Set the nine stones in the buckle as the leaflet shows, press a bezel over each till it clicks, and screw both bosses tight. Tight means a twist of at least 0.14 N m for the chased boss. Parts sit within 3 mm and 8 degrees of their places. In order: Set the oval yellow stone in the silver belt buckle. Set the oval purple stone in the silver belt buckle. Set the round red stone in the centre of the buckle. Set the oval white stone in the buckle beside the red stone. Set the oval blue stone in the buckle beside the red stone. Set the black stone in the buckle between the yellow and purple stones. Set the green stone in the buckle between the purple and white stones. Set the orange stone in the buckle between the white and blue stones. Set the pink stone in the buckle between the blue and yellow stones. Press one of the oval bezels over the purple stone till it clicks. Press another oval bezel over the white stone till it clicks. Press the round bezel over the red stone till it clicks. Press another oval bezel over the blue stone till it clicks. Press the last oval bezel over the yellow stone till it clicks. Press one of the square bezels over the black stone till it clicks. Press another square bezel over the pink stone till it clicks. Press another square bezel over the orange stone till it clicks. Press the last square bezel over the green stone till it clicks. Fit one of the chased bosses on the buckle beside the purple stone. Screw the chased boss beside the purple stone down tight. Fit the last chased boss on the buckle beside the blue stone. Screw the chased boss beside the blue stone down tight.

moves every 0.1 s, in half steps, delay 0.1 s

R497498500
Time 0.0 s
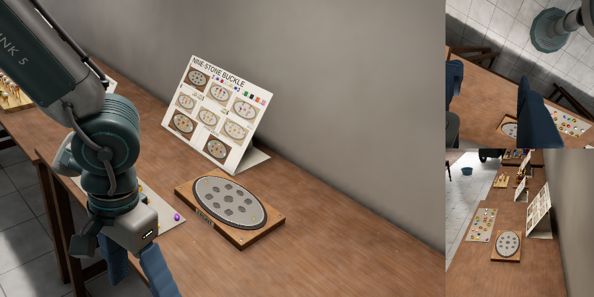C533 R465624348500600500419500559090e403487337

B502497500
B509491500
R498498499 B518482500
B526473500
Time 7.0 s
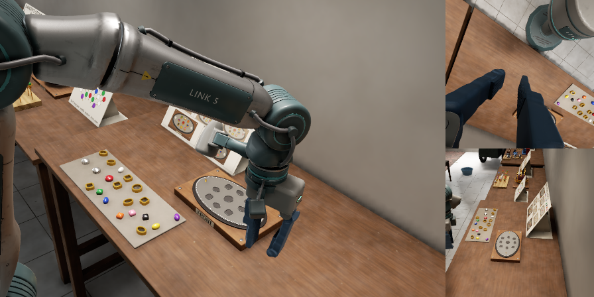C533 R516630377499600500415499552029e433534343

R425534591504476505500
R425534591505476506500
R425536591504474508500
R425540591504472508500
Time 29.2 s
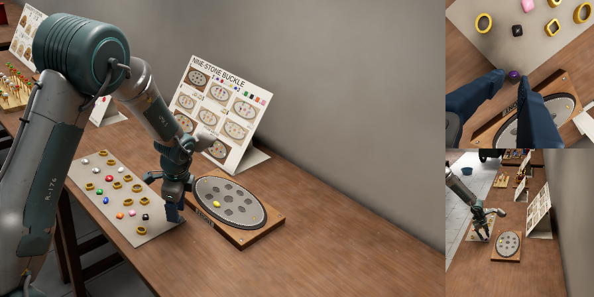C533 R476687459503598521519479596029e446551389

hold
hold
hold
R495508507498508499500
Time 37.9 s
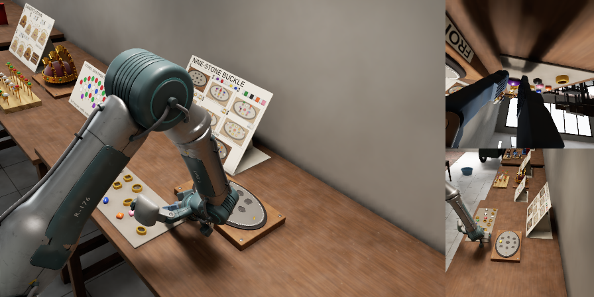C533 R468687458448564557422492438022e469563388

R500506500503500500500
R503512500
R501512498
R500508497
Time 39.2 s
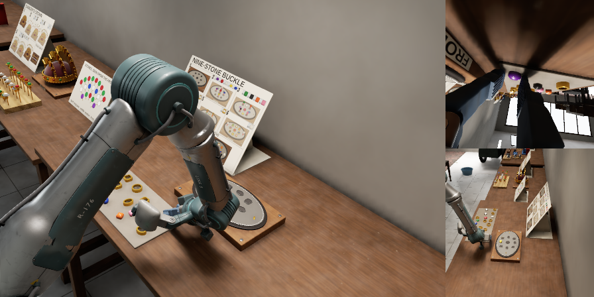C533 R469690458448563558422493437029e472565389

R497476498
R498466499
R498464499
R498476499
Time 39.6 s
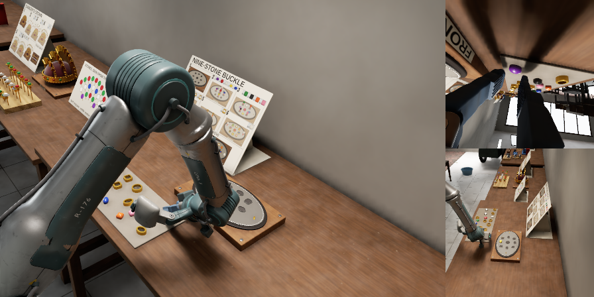C533 R469686458448563558422493438029e470563387

hold
hold
hold
R498482499498500499500
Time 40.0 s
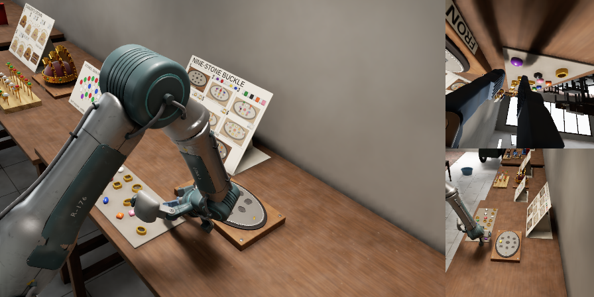C533 R469683458448563558422493437029e468561386

R498468499492502494500
R497470498472504485500
R500484497449508476500
R503496500438512470500
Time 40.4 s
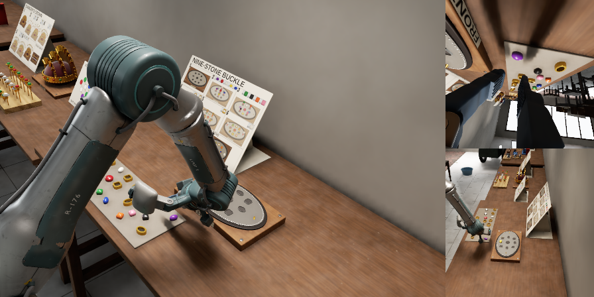C533 R469679457451570552421491439029e463556384

R506504502435512471500
R506514502434512472500
R506524502434510472500
R506532499447508477500
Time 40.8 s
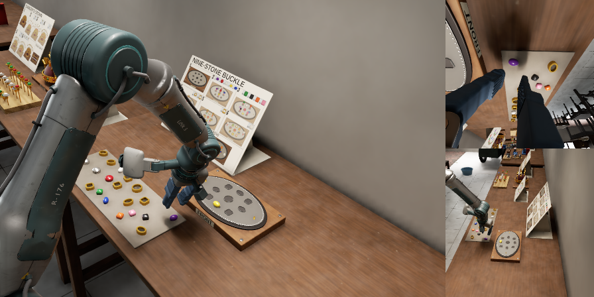C533 R469680458470594517414481453029e452553389

R504536498468506487500
R501526496485502494500
R501510496
hold
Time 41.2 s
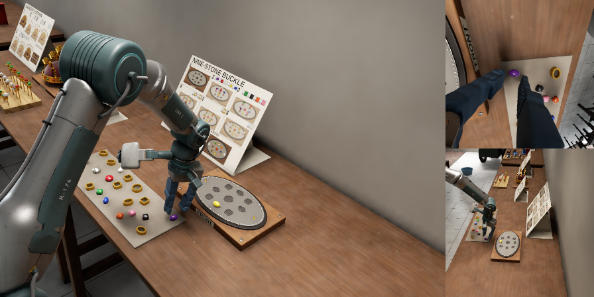C533 R470687458481598492410479463029e450560399

hold
R498504496500510500500
R496510492500522500500
R496514492500526500500
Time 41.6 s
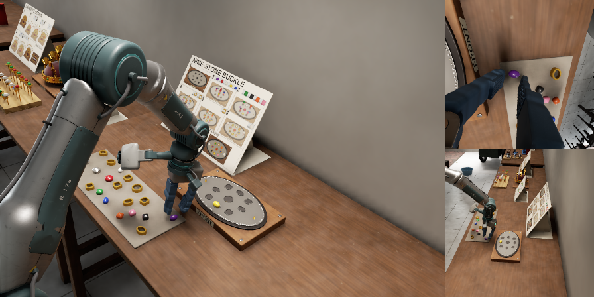C533 R470687458481598492409480465029e450561399

R496512492500524500500
R496518495500516500500
R498524496
R501518498
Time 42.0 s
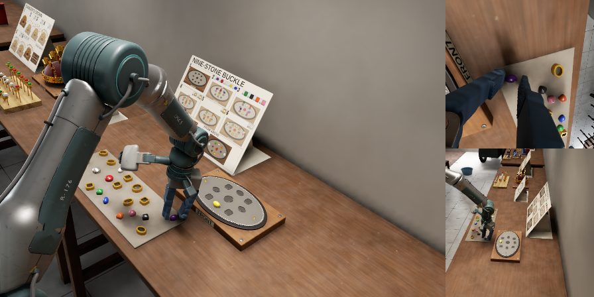C533 R469691457480598495404480480029e451561399

hold
R498506499500498503488
hold
hold
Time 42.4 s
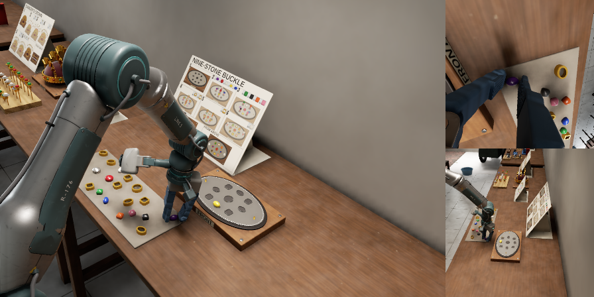C533 R470692457481598496404480480027e451562400

hold
R497502498500500500500
hold
R497500498
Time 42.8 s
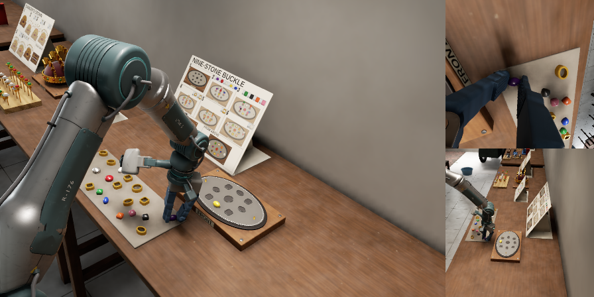C533 R470693457480598496404480480021e451562400

R497496498
R497488498
R500480497
R500480497
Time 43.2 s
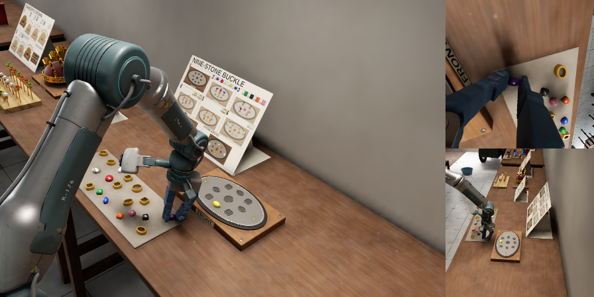C533 R469692457480598496404480480021e451562400

R500488497
hold
hold
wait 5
R501480498
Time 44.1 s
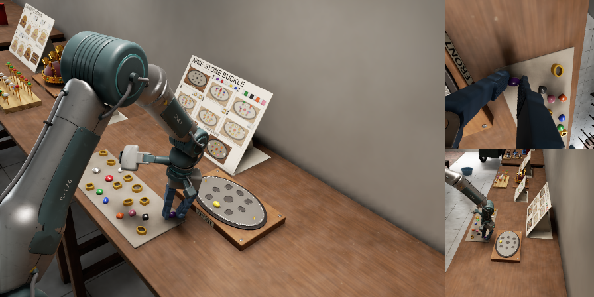C533 R469690456480598496404480480021e451560399

R504462501500504500500
R517444514500522500500
R534440532500542500500
R548450546500560500500
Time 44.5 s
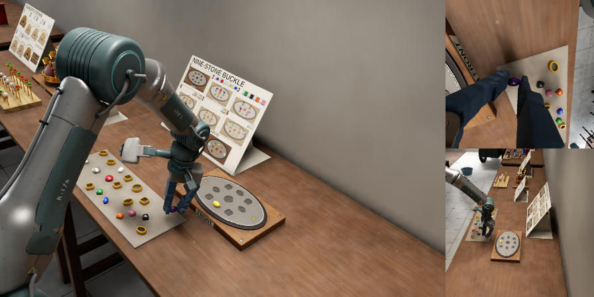C533 R471684458480598497403480486021e450558396

R557466555500570500500
R560480560500576500500
R563488560503578500500
R564494558504578498500
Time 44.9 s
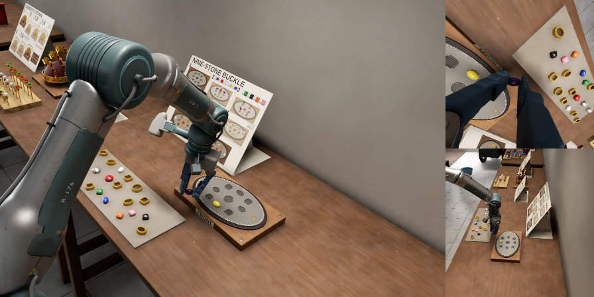C533 R482676469480598505408479533021e454561397

R565500556502576497500
R562508554501572498500
R556516550501564498500
R540522536502546497500
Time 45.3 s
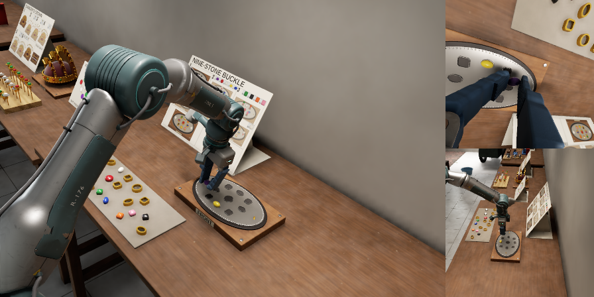C533 R494676480485598514434480573021e460567401

R525524520502528497500
R510514507502514497500
hold
hold
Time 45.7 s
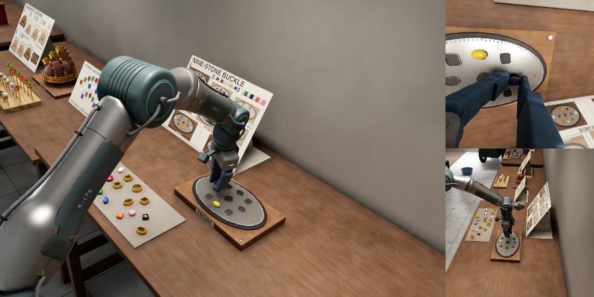C533 R502681487491598519459479589021e462572404

hold
R498510499500498500500
R498520499
R498520499
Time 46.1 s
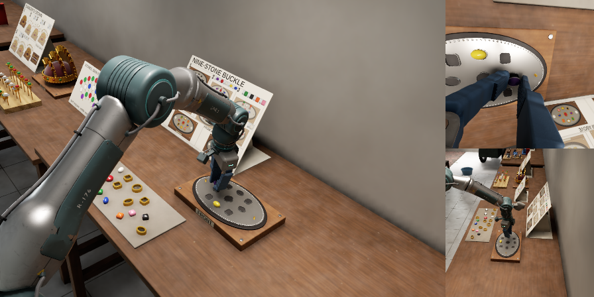C533 R502681486492598519459479589021e462572404

R498512499
R500506497
R500502497
hold
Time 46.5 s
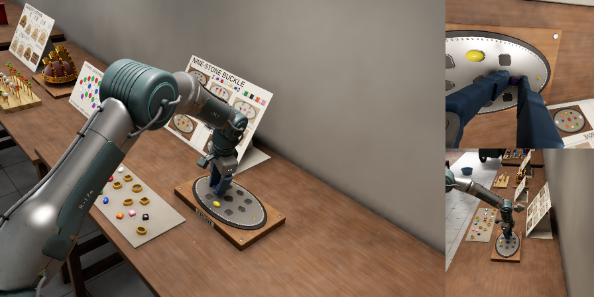C533 R502685487492598519459479589021e463574405

hold
hold
R500498497500500500510
R498498496500500500505
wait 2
R501498496
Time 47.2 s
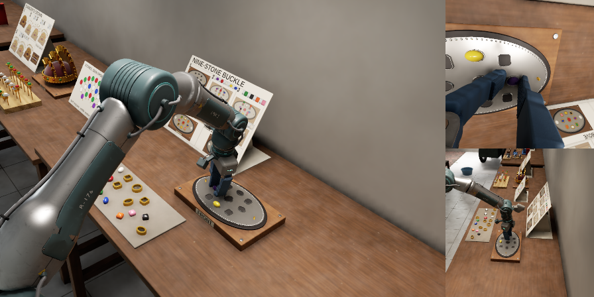C533 R502685487492598519459479589027e462573405

R500482497
R493464500500502500500
R462452505500508500500
R425456513500516500500
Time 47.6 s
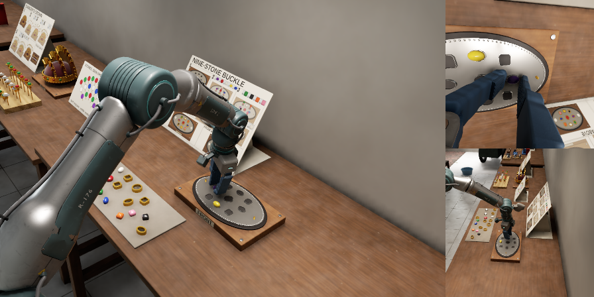C533 R502683486491598519459479589026e462572404

R397468517498522499500
R387478517498524499504
R384486518498526499500
R384492518500526500500
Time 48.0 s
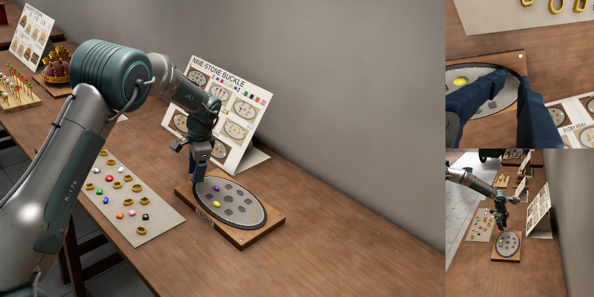C533 R486676489494598519470480593026e450564403

R384498518500526500500
R385500516500526500500
R385504516499524502500
R385508516499524502500
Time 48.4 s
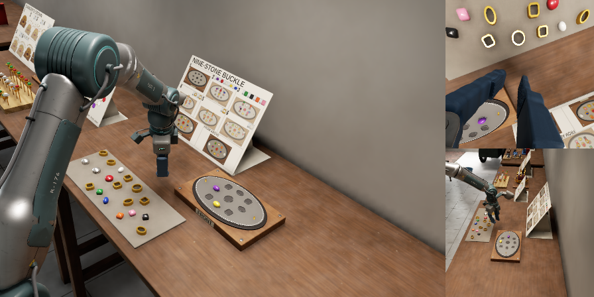C533 R458675494499598520491480598030e437560404

R387514517500526500500
R388520516500526500500
R397530513500522500500
R413538512500520500500
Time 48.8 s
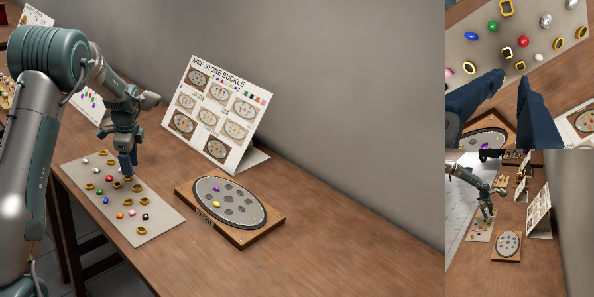C533 R434678498503598519509481598030e425561408

R443538508502514501500
R469534502
R491518499500502503500
hold
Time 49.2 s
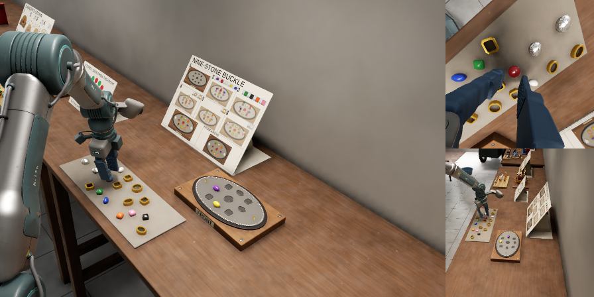C533 R421686501505598519519480596030e418566412

hold
hold
hold
R492506504500492500500
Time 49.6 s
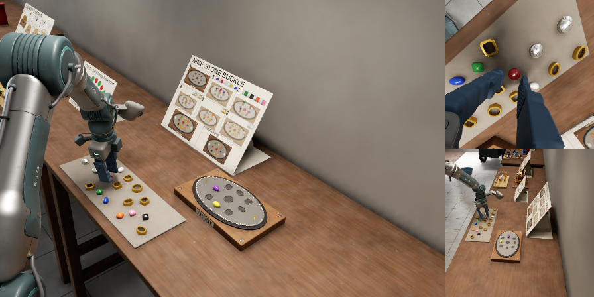C533 R421687501504598519520481596030e418566413

R486516512500484500500
R490524510500486500500
R498524503
R500514497
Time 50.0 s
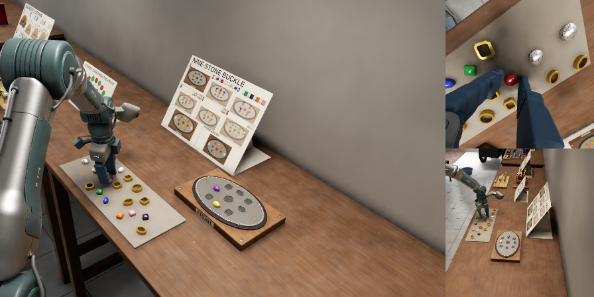C533 R419691503503598518512481597030e418569415

R500504497502500501486
hold
hold
hold
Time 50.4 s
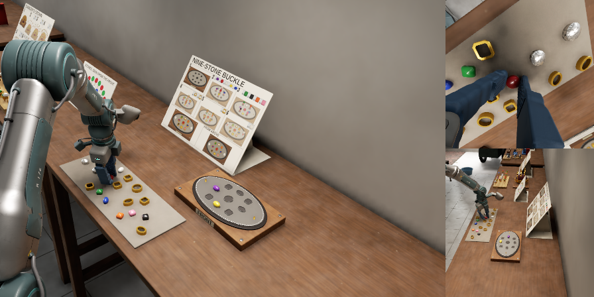C533 R419693503502598519512481598024e418570416

R501498498
R501482498
R505462496501500498490
R530440489500498500500
R558432480500496500500
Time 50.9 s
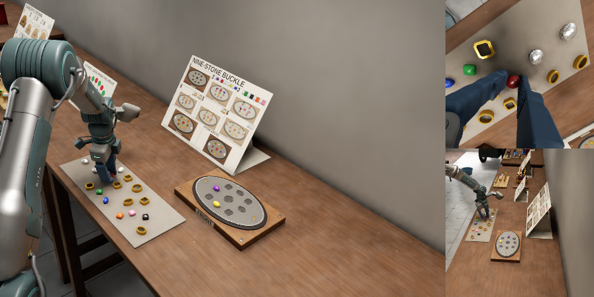C533 R419690503502598519512481597023e418568414

R587440474500494500500
R604454468500492500500
R612468467500492500500
R615474467500492500500
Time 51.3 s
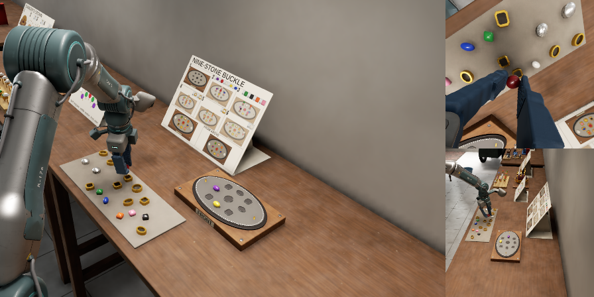C533 R435678498501598519507481598023e426561407

R616482465498492499500
R616484465498490499500
R615488467500490500500
R615492467501492498500
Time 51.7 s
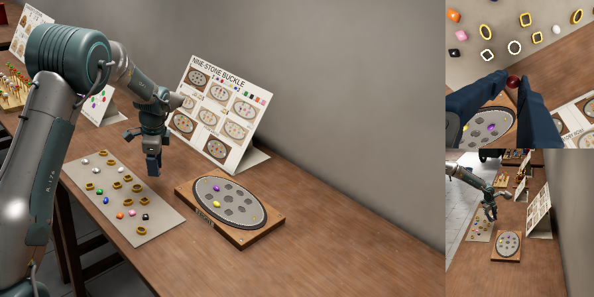C533 R456675492500598519502481598023e437559402

R616498465501492498500
R616500465500492500500
R616502465500492500500
R613506465498492499500
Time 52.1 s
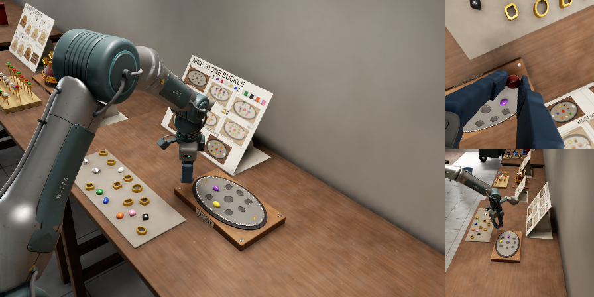C533 R481674485499598519495481598023e449560399

R606514468500492497500
R596520473501492498500
R570524478
R540524485501498498500
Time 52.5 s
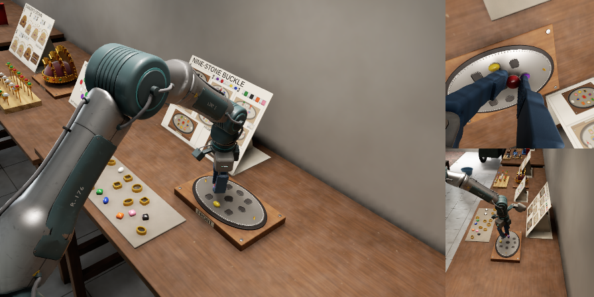C533 R506677478497598519488481597023e461565398

R515514493
hold
hold
hold
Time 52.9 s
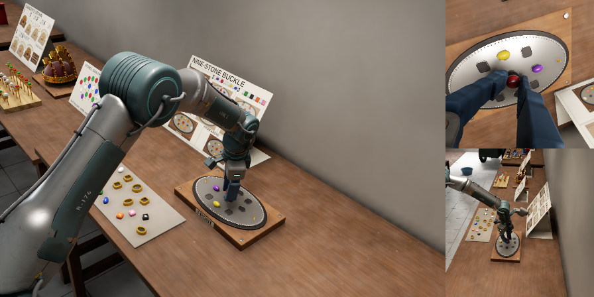C533 R512681477498598519487481597023e464568398

hold
R500508497
R500518497500498500500
R500520497
R498512499
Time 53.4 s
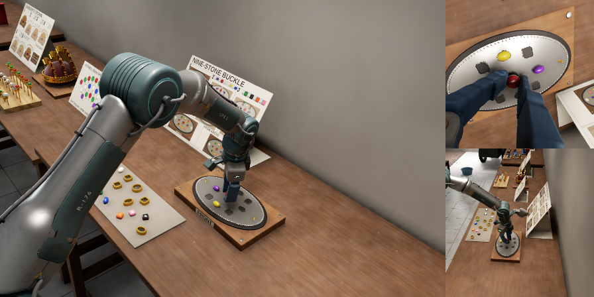C533 R512683476498598519487481597023e465569399

R498504499
R498502499
hold
hold
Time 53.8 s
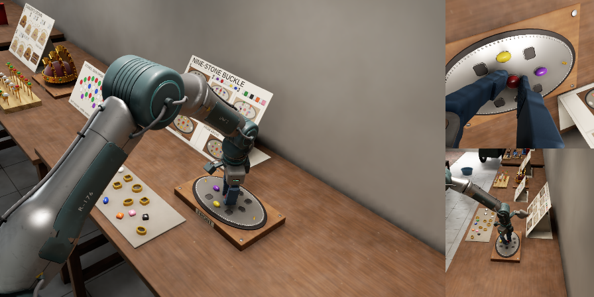C533 R512685476498598519486481597023e465570400

R500500497498500499510
R498500499498500499505
hold
R498500499
R497490498
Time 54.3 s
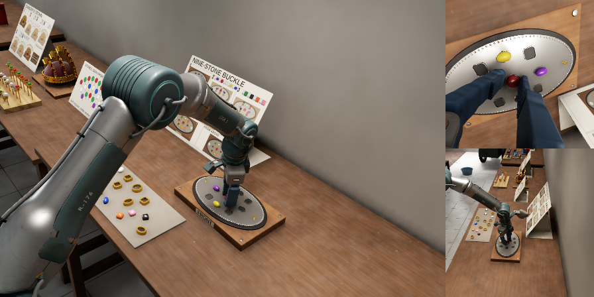C533 R512685476498598519486481597029e465570400

R496472499
R474456509503506500500
R438452525503516500500
R404462537500524500500
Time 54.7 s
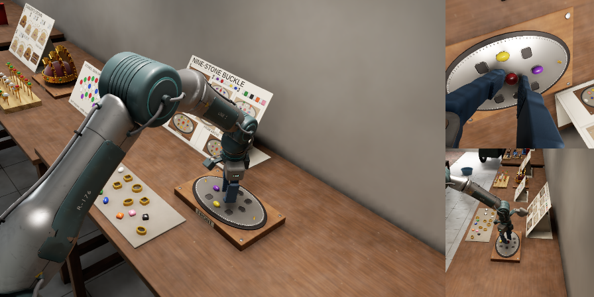C533 R510680477498598519488481597029e463567398

R389474546500528500500
R384484550500530500500
R382490548500532500500
R382494548500532500500
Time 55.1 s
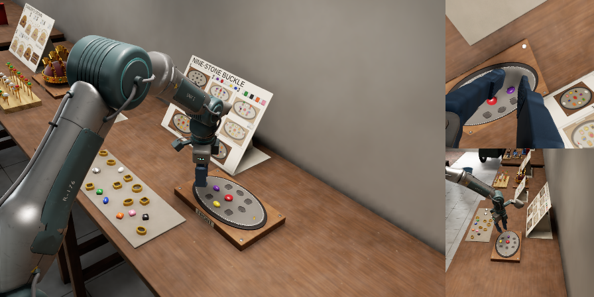C533 R489675486502598520507480598029e450562401

R380498547502530501500
R381502546502530501500
R383506547502530501500
R384510545502530501500
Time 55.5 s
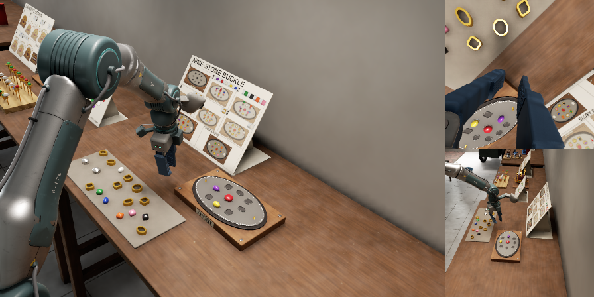C533 R467675496506598519526480594029e437562406

R384516545502530501500
R390524544502530501500
R399534538502528501500
R423538529500520500500
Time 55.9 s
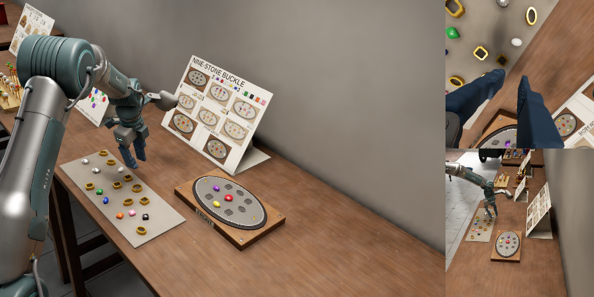C533 R440679507510598518549479585029e425568413

R452536515500512500500
R478526507502506501500
R494512501
hold
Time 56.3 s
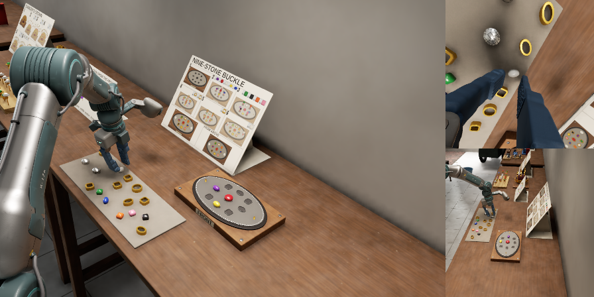C533 R428687512512598516558480579029e419574419

hold
hold
hold
R498506503
R496516509
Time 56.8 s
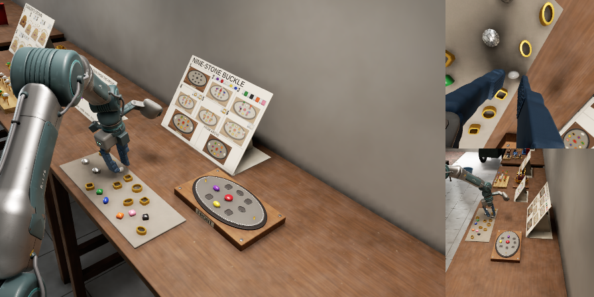C533 R428687512512598517558479579029e419575419

R497526508
R500526500
R500516497
R501504496500500500487
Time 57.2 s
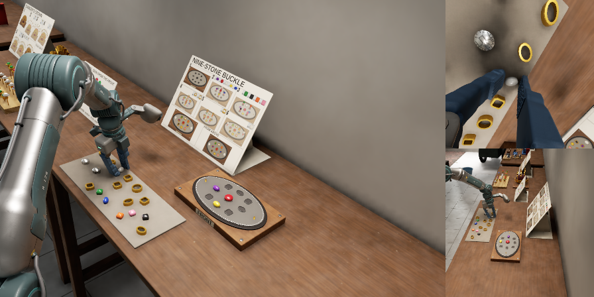C533 R427692514512598517558479579028e419578422

hold
hold
hold
hold
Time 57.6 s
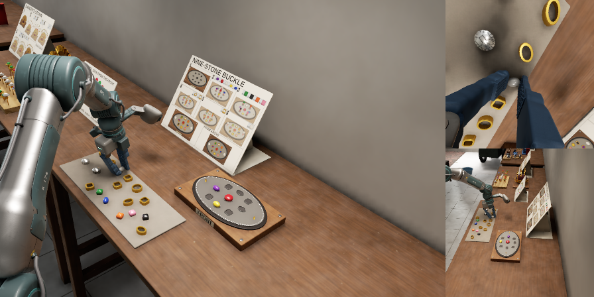C533 R427693514512598516558480579021e419579422

R501500498
R501498498
R501482498
R506462495503498500500
R531440488503490500500
R560432479500480500500
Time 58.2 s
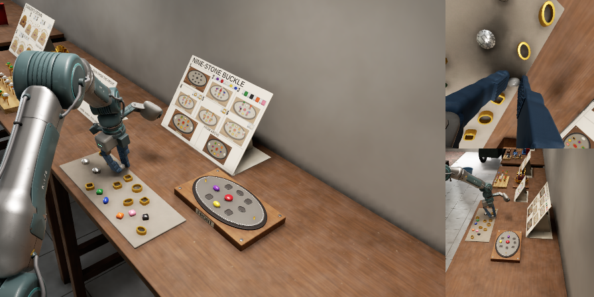C533 R428688513512598518557479579021e419577421

R590440471499472502500
R605454467499466502500
R612468464500464500500
R613476463500464500500
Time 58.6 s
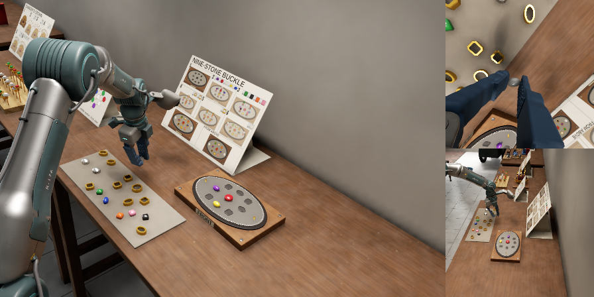C533 R447677508507598519538479590021e428568414

R614482461500464500500
R614484461500464500500
R614490461501462498500
R616492462501462498500
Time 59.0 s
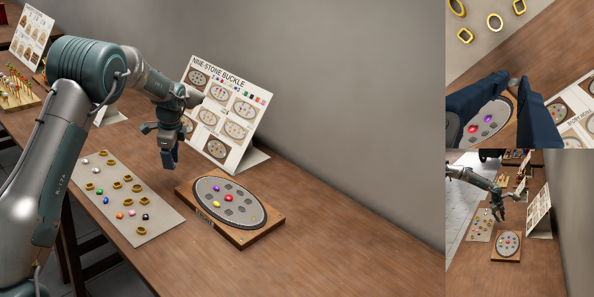C533 R471674500502598521513479597021e441565408

R617496460500462500500
R615500459500462500500
R615504459500462500500
R614506461501464498500
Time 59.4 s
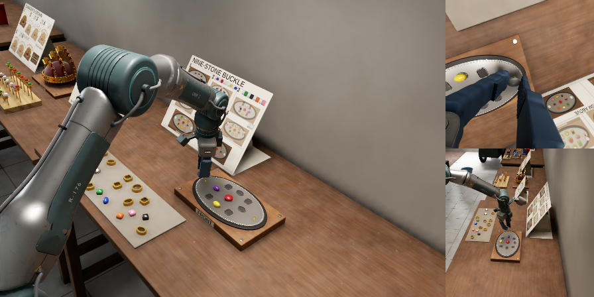C533 R492674493497598521489479597021e454568405

R607514463501466498500
R593520466500470500500
R566524476500478500500
R540524485501486498500
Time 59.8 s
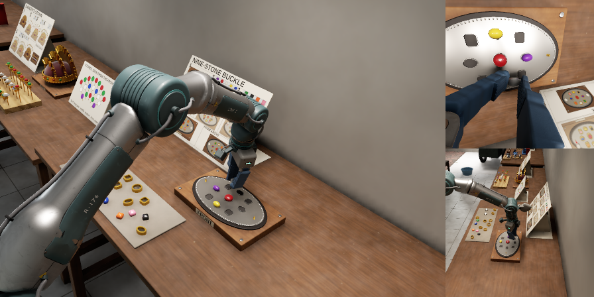C533 R516678485492598519464479591021e468575403

R516514492
hold
R498498499498500499500
hold
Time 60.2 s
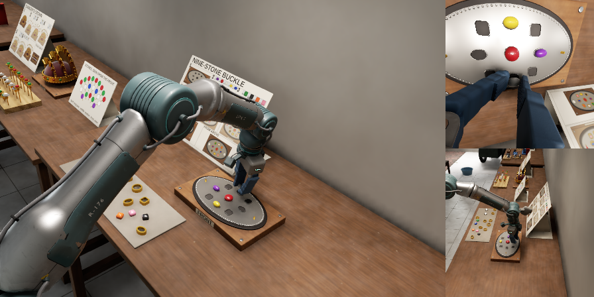C533 R520681484492598519460479589021e471578403

R498498499
hold
hold
R497496498
